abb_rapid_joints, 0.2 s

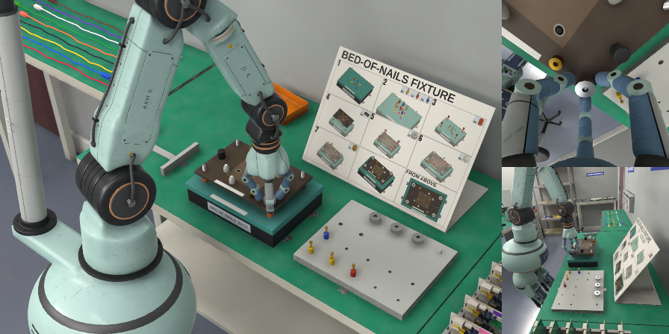R joints 17 13 137 5 23 57, 300 -95 910, 1 0 -100, 21 -98 0, 32, tips 0 -24 146, 21 12 146, -21 12 146. Torso joints 281. Base. Camera -673 -949 2081, 56 52 -64, 65 -76 -5
MoveAbsJ [16.7,13.3,136.5,5.4,22.7,56.6], vmax, fine, tool0;
g_MoveTo 31.9;
Set_thumb [0.0,-24.2,146.2];
Set_index [20.7,11.7,146.3];
Set_middle [-20.8,11.8,146.4];
Set_torso [281.2];
Set_base [0.0,0.0,0.0];

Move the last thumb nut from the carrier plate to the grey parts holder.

MoveAbsJ [16.6,13.3,136.5,4.9,22.9,86.1], vmax, fine, tool0;
g_MoveTo 32.1;
Set_thumb [0.0,-23.4,146.2];
Set_index [20.4,11.4,146.3];
Set_middle [-20.9,11.8,146.3];
Set_base [-0.2,0.0,0.0];
